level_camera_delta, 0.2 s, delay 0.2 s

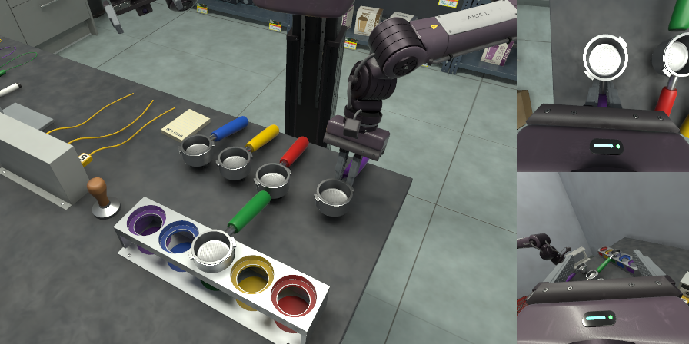R -218 326 751, 41 11 -90, -90 18 -39, 110. L 156 599 567, -17 95 -27, -85 0 52, 13. Camera 1494, -2 71 70, 100 3 0

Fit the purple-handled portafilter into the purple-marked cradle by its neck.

R501500501500500500500 L473426494499500501487
